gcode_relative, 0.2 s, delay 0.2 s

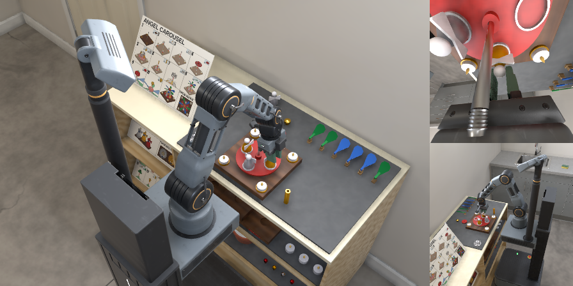R 431 -43 117, 0 -22 -98, 100 1 0, 19. Base. Camera -457 -639 1421, 46 46 -76, 69 -72 -2

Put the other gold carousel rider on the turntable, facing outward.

G91 G1 X0.0 Y0.0 Z0.0 A0.0 B0.0 C0.0 S31.4
